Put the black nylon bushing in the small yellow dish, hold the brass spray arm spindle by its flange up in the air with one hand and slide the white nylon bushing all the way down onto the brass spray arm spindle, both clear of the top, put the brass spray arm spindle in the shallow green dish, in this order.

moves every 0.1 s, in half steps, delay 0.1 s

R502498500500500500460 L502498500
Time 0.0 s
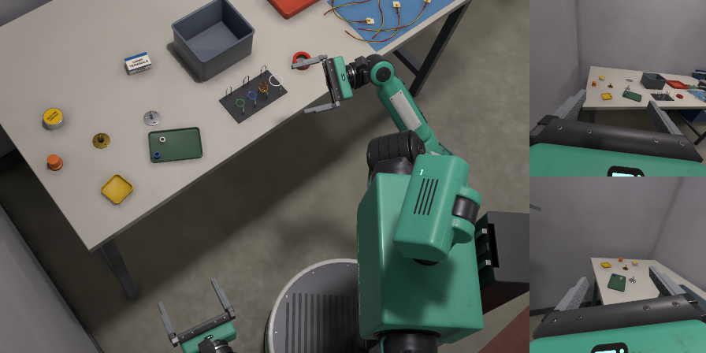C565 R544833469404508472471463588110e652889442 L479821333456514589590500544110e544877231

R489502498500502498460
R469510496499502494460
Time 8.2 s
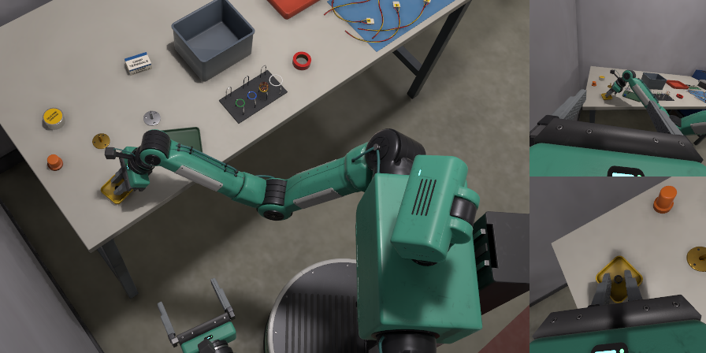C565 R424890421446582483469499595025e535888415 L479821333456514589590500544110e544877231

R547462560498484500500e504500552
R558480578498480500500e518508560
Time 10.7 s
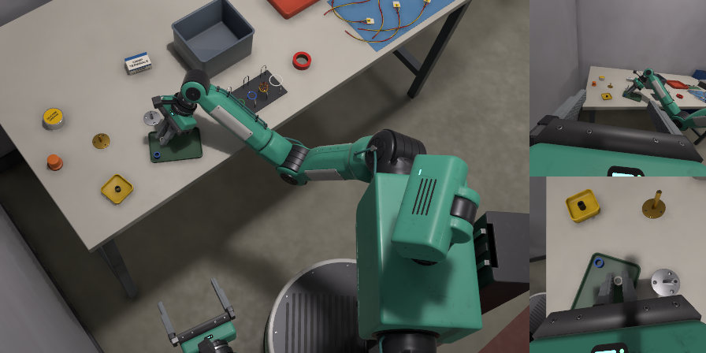C565 R452893459454582466440500580015e551893444 L479821333456514589590500544110e544877231

R502494500
R502480500
R501464496
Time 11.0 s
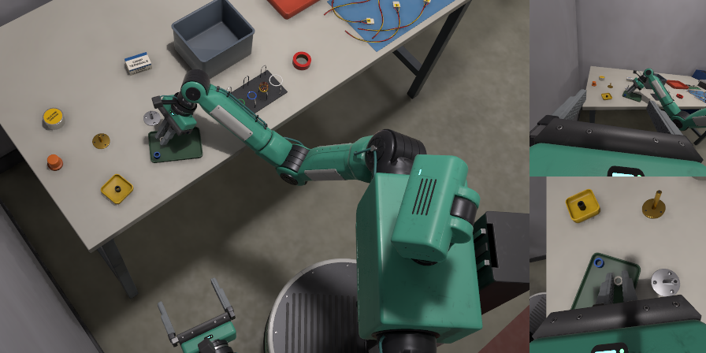C565 R452893459454582466440500580015e550893444 L479821333456514589590500544110e544877231

R495454474500502500500
R489454447500504500500
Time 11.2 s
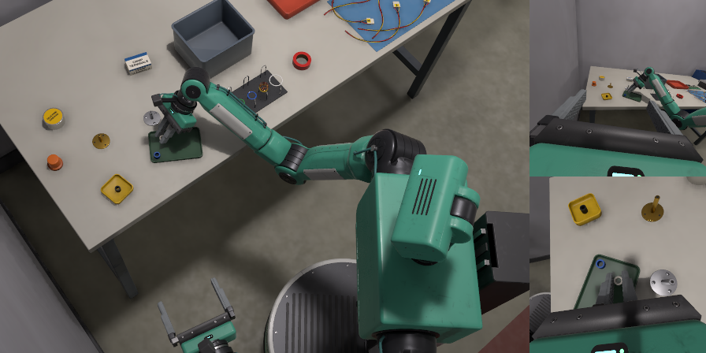C565 R452889459454582466440500580015e549892445 L479821333456514589590500544110e544877231

R483474424500504500500
R479492414500504500500
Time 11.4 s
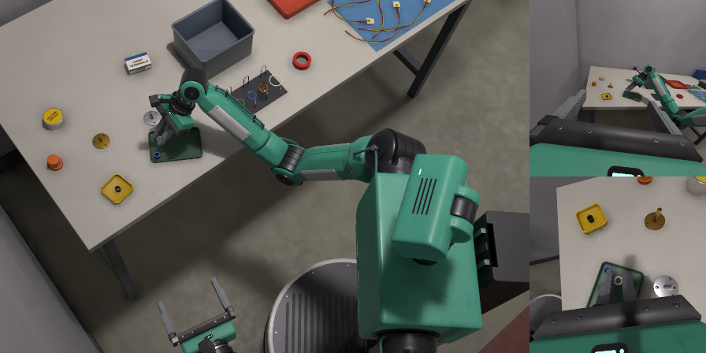C565 R450884453454582466442500581015e546891442 L479821333456514589590500544110e544877231

R478502409500504500500
R481510414e495508454
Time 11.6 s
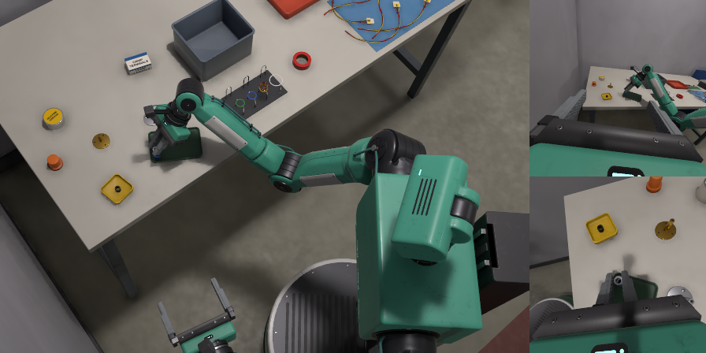C565 R448884446454582467442500582015e545892436 L479821333456514589590500544110e544877231

R488530437500502500500e509514465
R493548467498504500500e520518476
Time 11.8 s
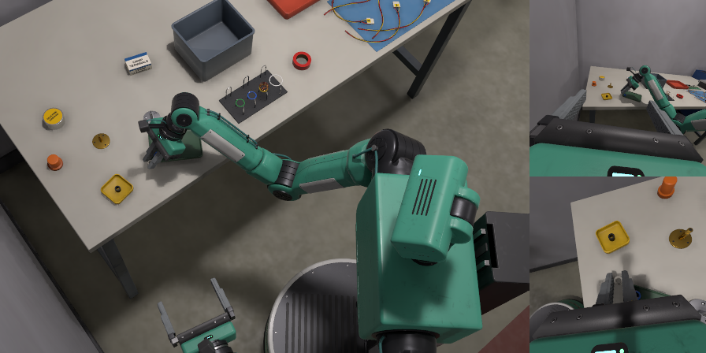C565 R445885434453582468444500583015e544893431 L479821333456514589590500544110e544877231

R497548486
R501534496
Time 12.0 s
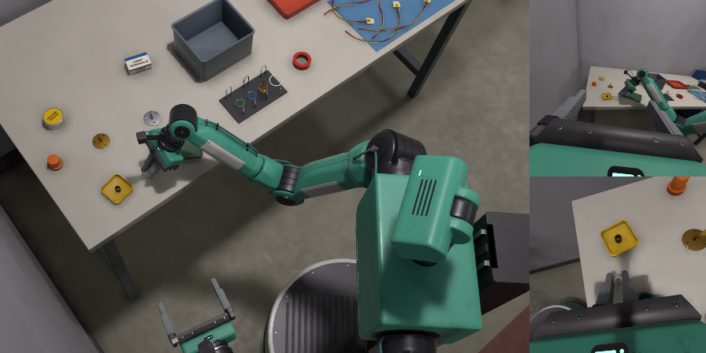C565 R444888430453582468445500583015e546895428 L479821333456514589590500544110e544877231

R502516500
hold
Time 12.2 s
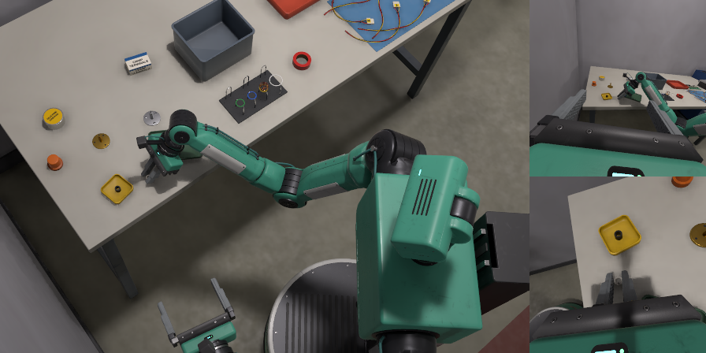C565 R444894429453582468445501584015e548896427 L479821333456514589590500544110e544877231

hold
hold
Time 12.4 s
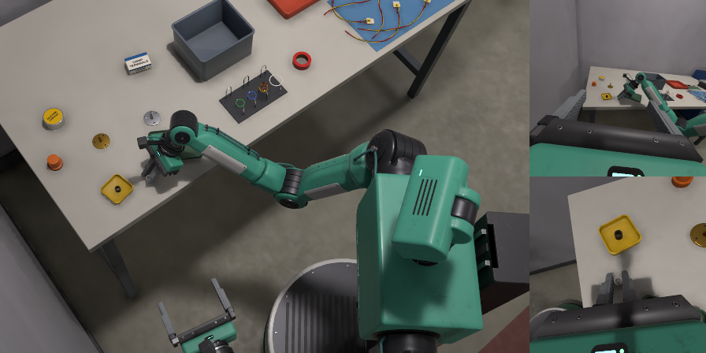C565 R444894429452582468445501584015e548896427 L479820333456514589590500544110e544877231

R502502502 L496510519498502498460
R502500502502500500510 L488524541493502497460
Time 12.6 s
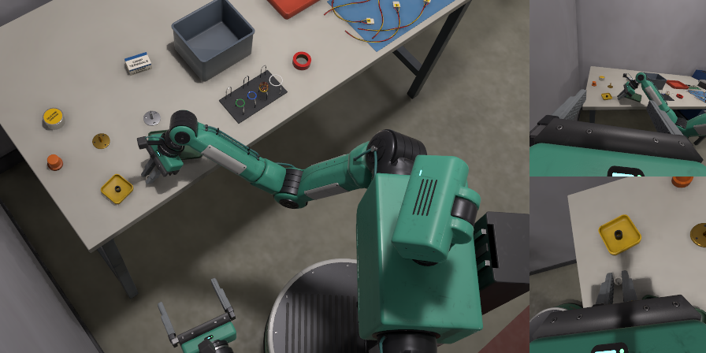C565 R444894429452582468445501584015e548896427 L479821333456514589590500544110e544877231

R502498502 L480538561489502496460
R502494502 L476548574487504496460
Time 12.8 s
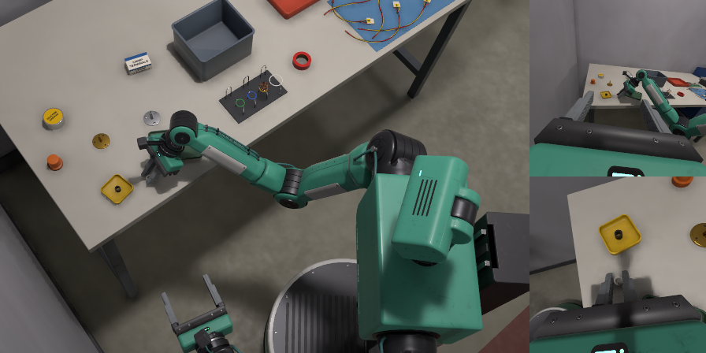C565 R444894429452582469445500584025e548896427 L477825339457518589590501543074e541878234

R502474500 L474554583487504494470
R499452504498500500500 L472556585487504494500
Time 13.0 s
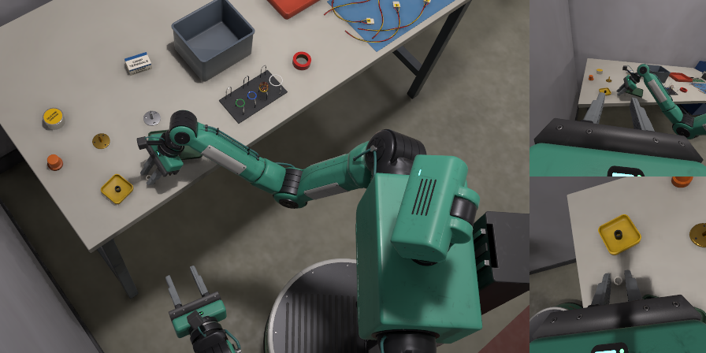C565 R444893429452582469445500584025e548896428 L473831348459523588591501542037e537879240

R482444520498502502500 L472554585485504495500
R461450540498502502500 L472556585485504495500
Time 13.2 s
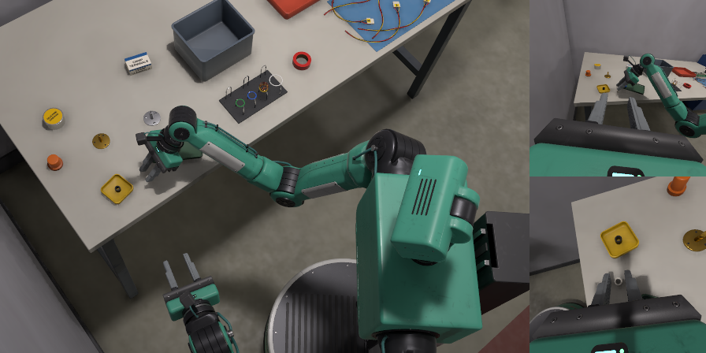C565 R443887430452582468445500584025e545894428 L470837357461528588592501540036e533879247

R446470556496502503500 L470556585485504495500
R437490563497502505540 L470556585485504495500
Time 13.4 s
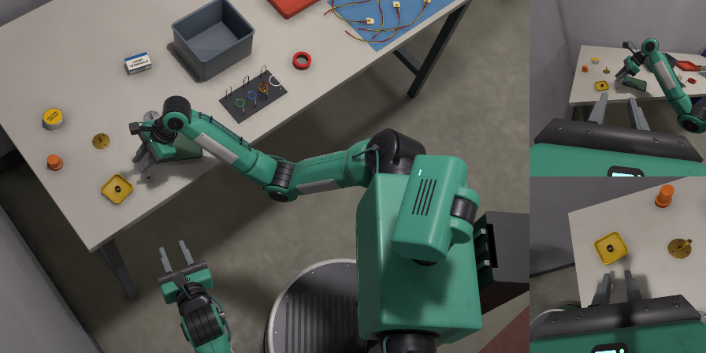C565 R438883435451581468446500584025e540890430 L467844367464534587592502538036e528879254

R434498566497502505540 L472556585487504494500
R434498568497502507540 L472556585487504494500
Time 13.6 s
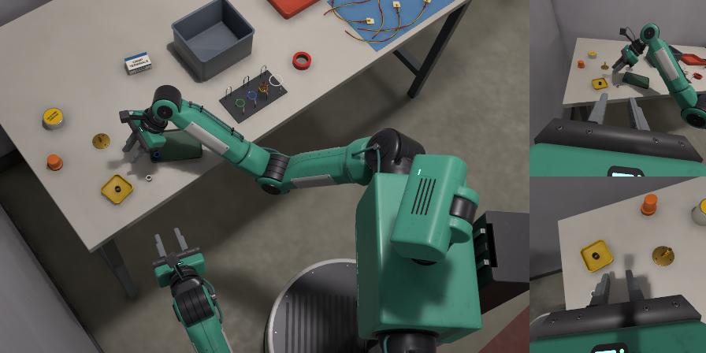C565 R430883442450580467447501584040e535886433 L463850377466540585593502536036e524879262

R436498566497502507524 L472556583485504495500
R439500561499502504500 L473556581485504495500
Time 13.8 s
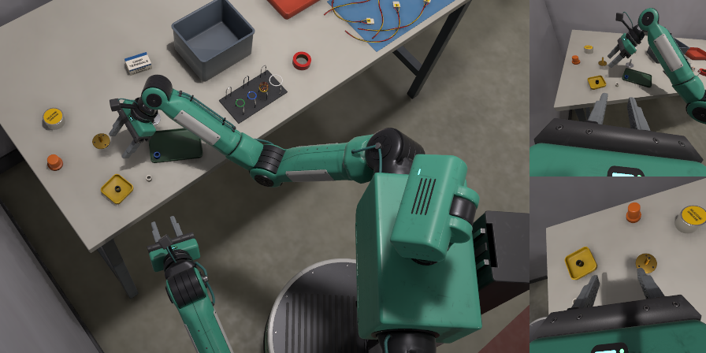C565 R422883450448579466447501585075e531880437 L460857386468545584594502535036e521878270

R449498551499502504500 L473554581487504494500
R465498538 L472554583487502494500e480482584
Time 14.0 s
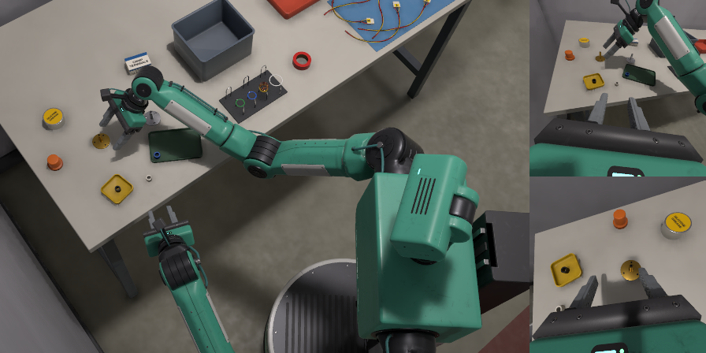C565 R416883457447578466447501585075e526874441 L457863396471551581594501533036e518876278

R482498520500502502500 L472556583487502494500e483478589
L471556581485504495500e483470587
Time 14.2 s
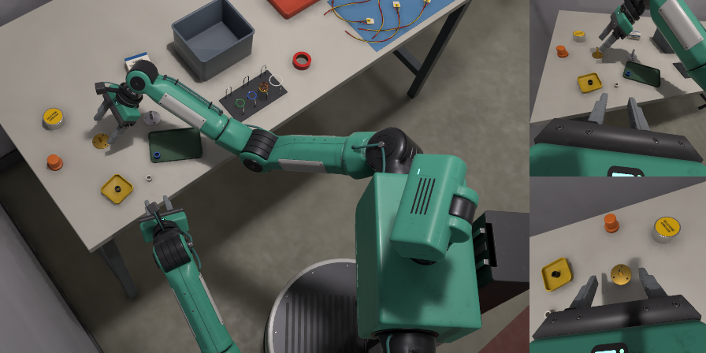C565 R412883460446577466448501585075e523870443 L453870406473555579595501532036e515874287

L473556579485504495500
L475552578487504494500
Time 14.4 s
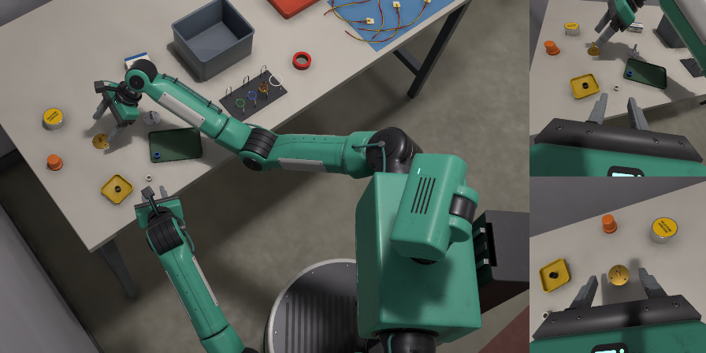C565 R412883461446577466448501585075e523869443 L450876415476561576596501530036e513871296

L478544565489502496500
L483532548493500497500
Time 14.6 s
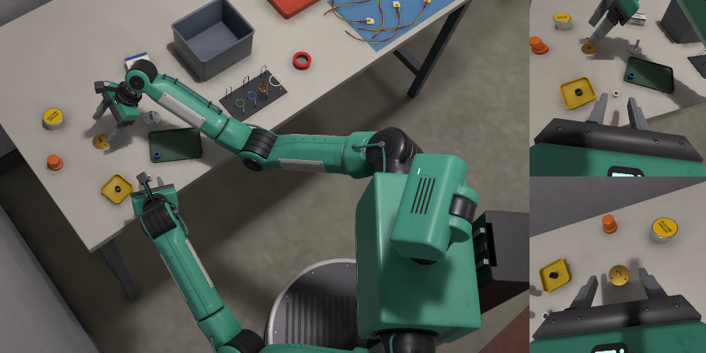C565 R412883461446577466448501585075e523869443 L447882424479565573596500528036e512866307

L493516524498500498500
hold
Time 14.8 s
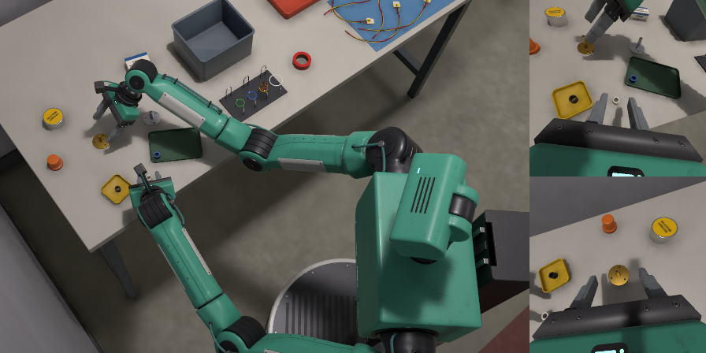C565 R412883461446577466448501586075e523869443 L446886429480567572596500527036e512863313

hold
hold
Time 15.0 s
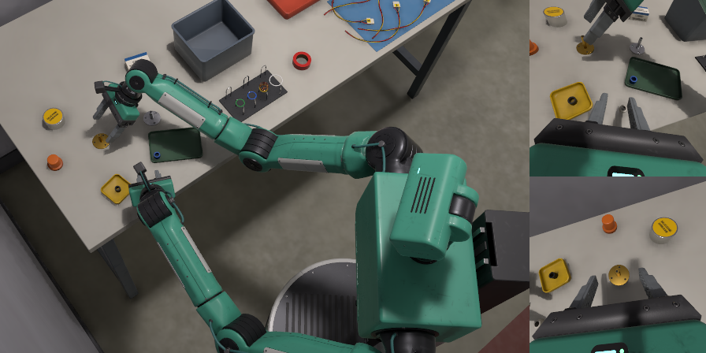C565 R412883461446577466448501586075e523869443 L446886429480567572596500527036e512862315

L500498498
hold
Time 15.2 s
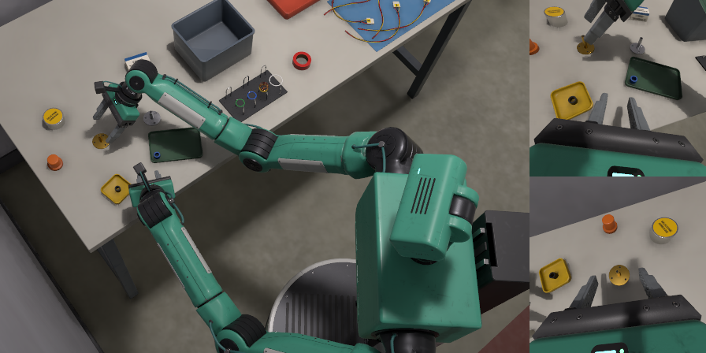C565 R412883460446577466448501585075e523869443 L446886428479567572596500528036e512862315

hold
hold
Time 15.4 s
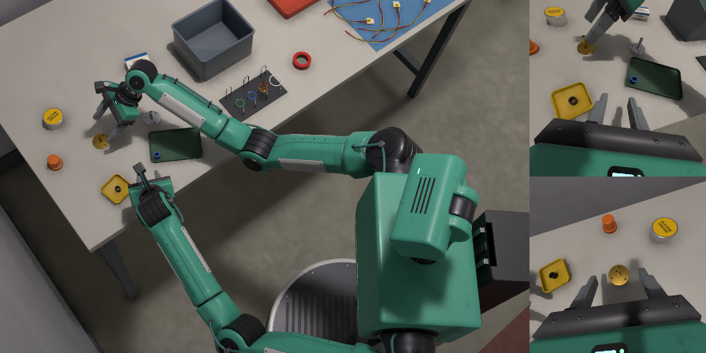C565 R412883461446577466448501586075e523869443 L445886429480567572596500528036e512862315

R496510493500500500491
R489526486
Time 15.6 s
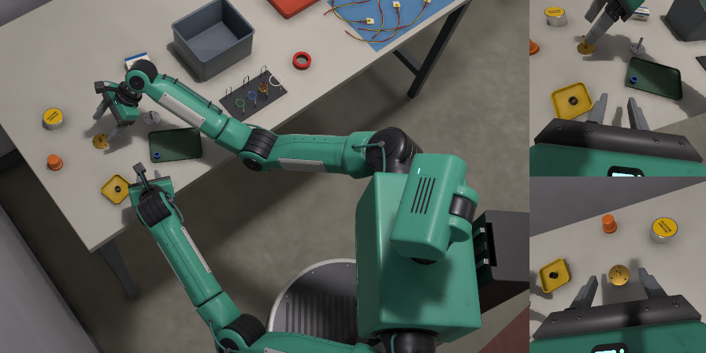C565 R412884461446577466448501586075e523869443 L445886429479567572596500528036e512862315

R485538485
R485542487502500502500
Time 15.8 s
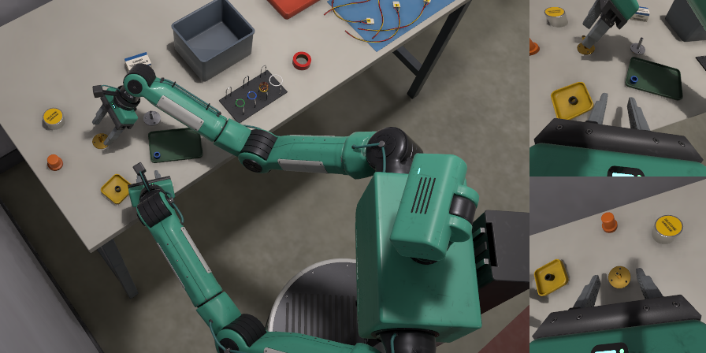C565 R410888459446577466448501585066e522869442 L445886428479567572596500528036e512862315

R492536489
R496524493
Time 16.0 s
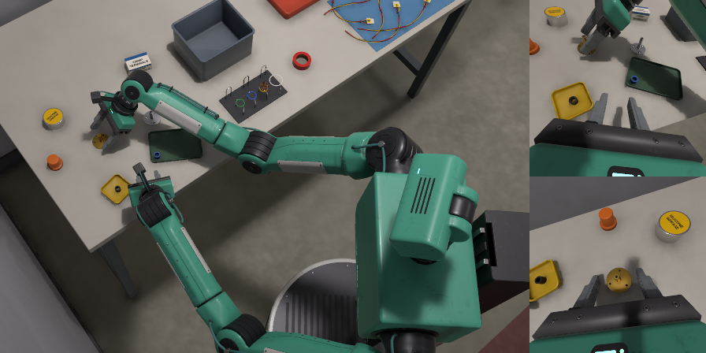C565 R408893458446577467448500585066e522869441 L445886428479567572596500528036e512862315

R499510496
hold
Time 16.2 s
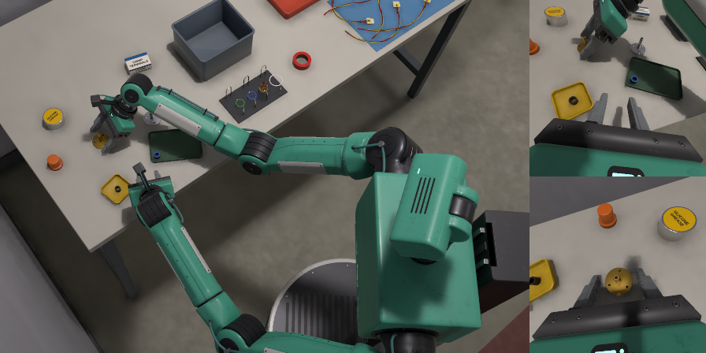C565 R408895457446577467448500585066e522870441 L445886429479567572596500528036e512862315

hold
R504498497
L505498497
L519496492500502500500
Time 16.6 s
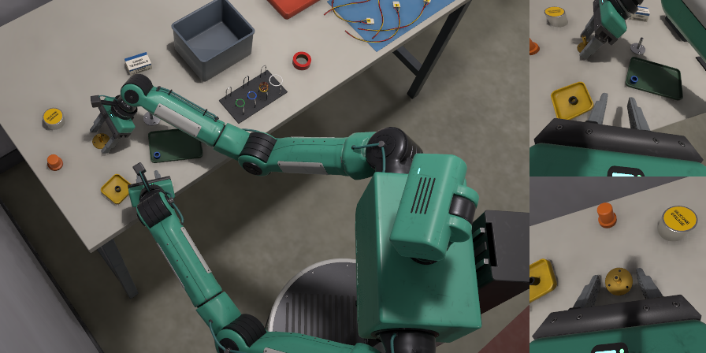C565 R408895457445577467448500585065e522870441 L445886428479567572596500528036e512862315

L536496485
L553496479500504500500
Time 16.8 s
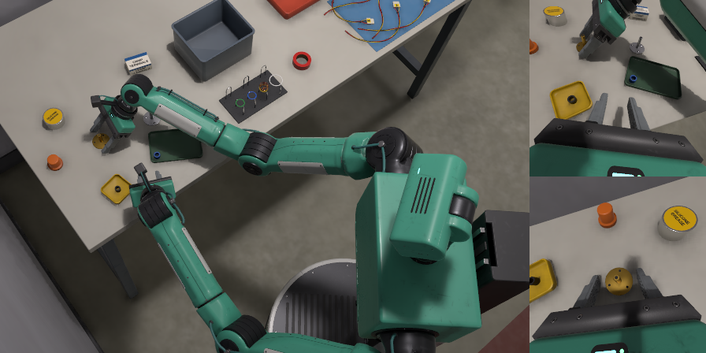C565 R408895457445577467448500585066e522870441 L447886428480567572596500527036e512863313

L564496475500504500500
L557496479500504500500e515530473
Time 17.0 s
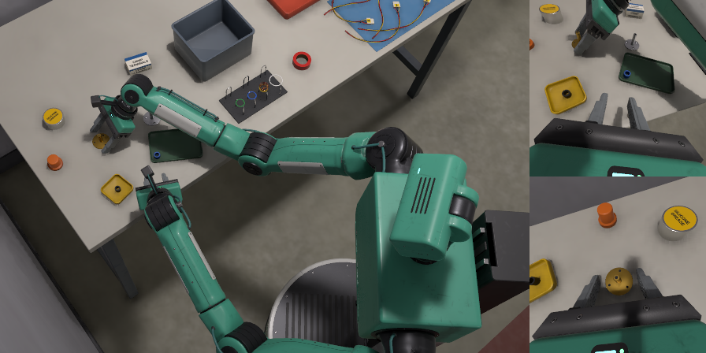C565 R408895457445577467448500586065e522870441 L452885426481567572597500526036e513866309

L540496486500504500500
L521498492
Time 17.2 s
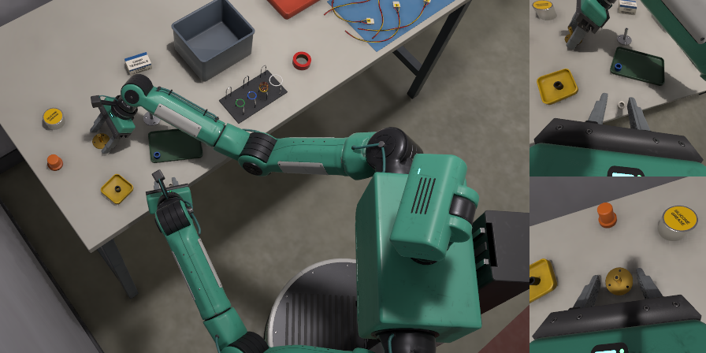C565 R408895457445577467448500586065e522870441 L457885424481567572597500525036e515870305

hold
L504498499
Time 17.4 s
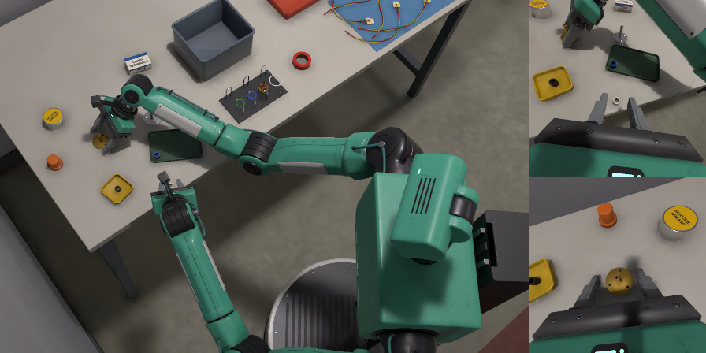C565 R408895457445577467448500585066e522870441 L461885423482567572597500524036e515871304

hold
hold
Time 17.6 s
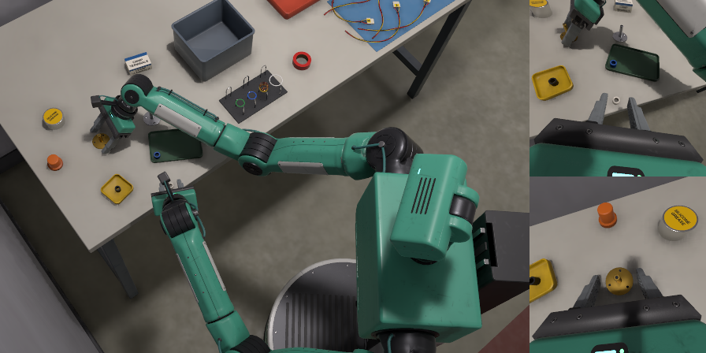C565 R408895457445577467448500585066e522870441 L461885423482567572597500524036e515871304

hold
L504496497
L503494495
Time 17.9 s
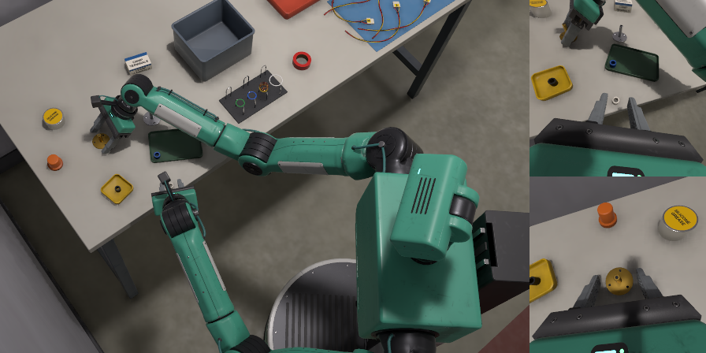C565 R408895457445577467448500585066e522870441 L461885423482567572597500524036e515871304

hold
hold
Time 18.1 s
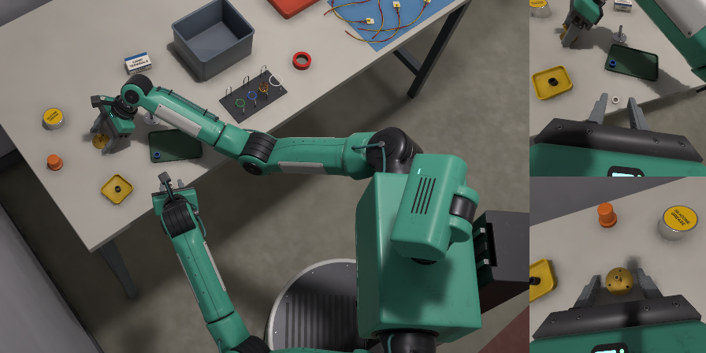C565 R408895457445577467448500585066e522870441 L462885422482567572597500524036e515871304

hold
L499510506500500500491
L497522515
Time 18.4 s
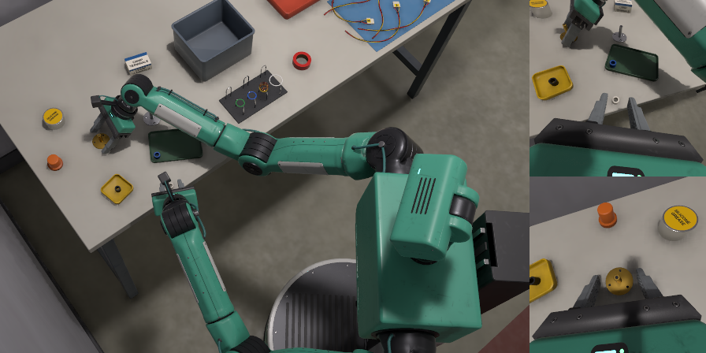C565 R408895457445577467448500585066e522870441 L461885422482567572597500524036e515871304

L497530517
L497532515
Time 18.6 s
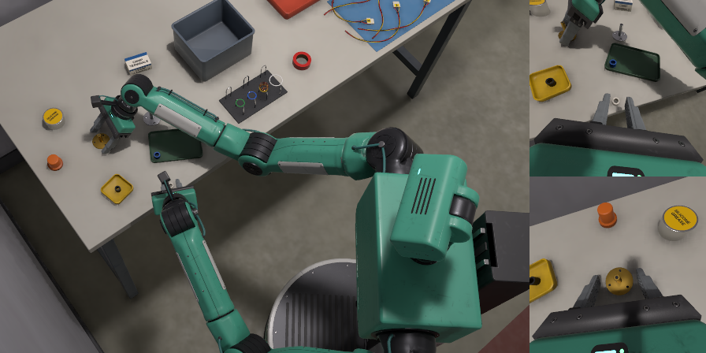C565 R408895457445577467448500585066e522870441 L461887424482567572597500524027e516871306

L498528511
L501520506
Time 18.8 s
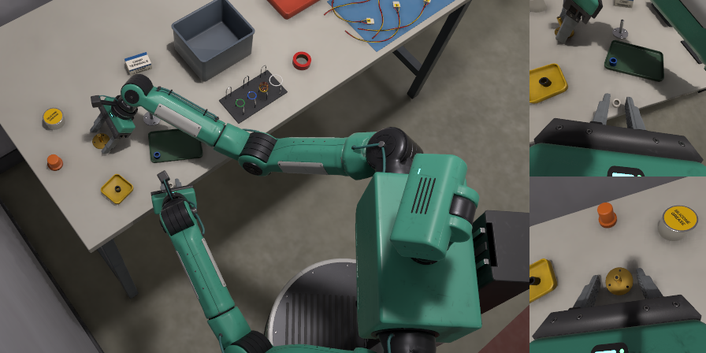C565 R408895457445577467448500585066e522870441 L460891426482567572597500524027e516872307

L500508500
hold
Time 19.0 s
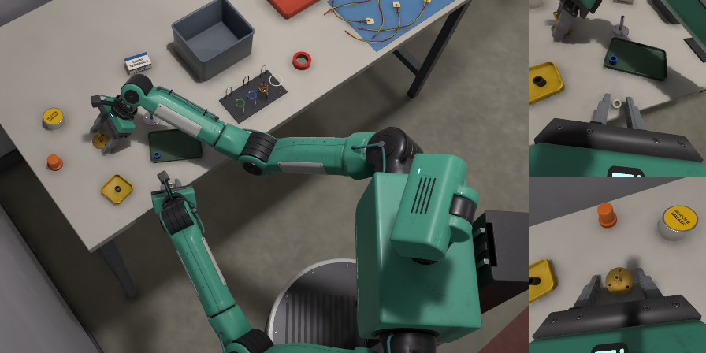C565 R408895457445577466448500585066e522870441 L460894427482567572597500524027e517872308

L502498498
hold
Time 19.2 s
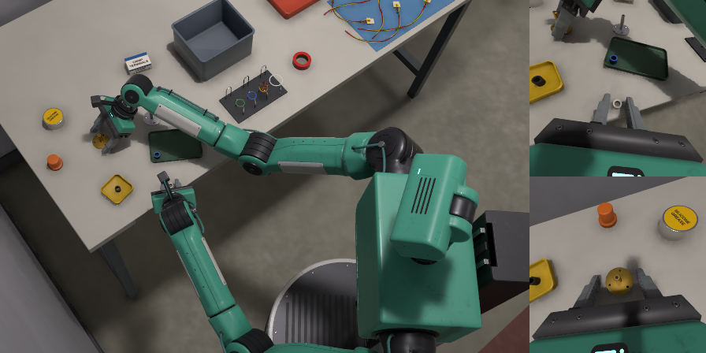C565 R408895457445577467448500585066e522870441 L460894427482567572597500524027e517872308

R502498498500500500460
R502498498500500500460
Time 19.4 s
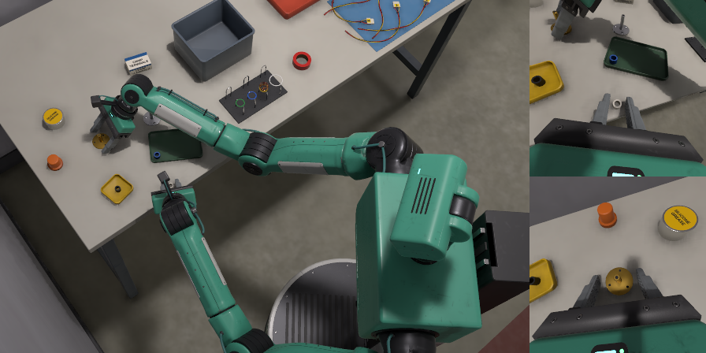C565 R408895457445577466448500585064e522870441 L460894427482567572597500524027e517872308

R502498500500500500460
R502498498500500500490
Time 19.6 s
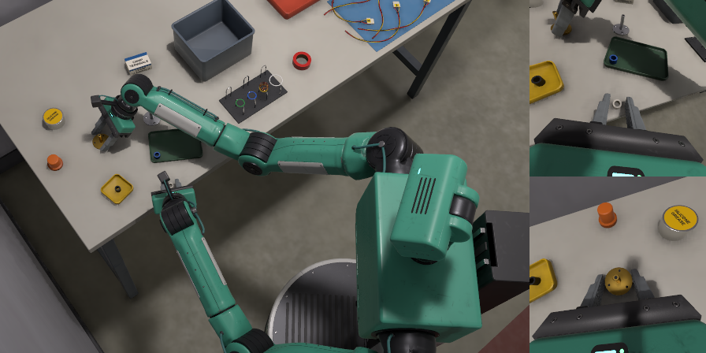C565 R408895457446577466448501585049e522870441 L460894427482567572597500524027e517872308

R502494498500500500490
R502478498500498500490e494488511
R504454497500492502500
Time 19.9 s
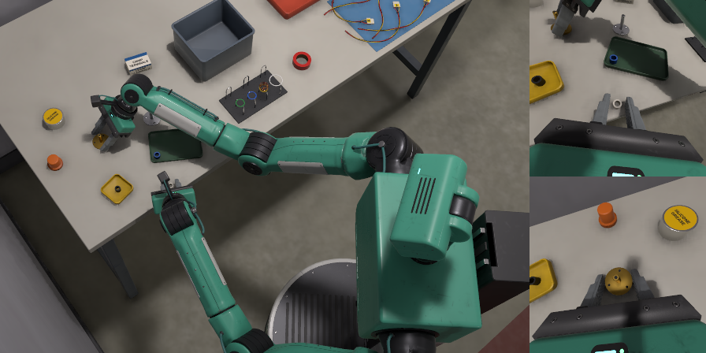C565 R408895457446577466448501585049e522870441 L460894427482567572597500524027e517872308

R516434491502482502500
R531426484500472500500 L504496497500500500473
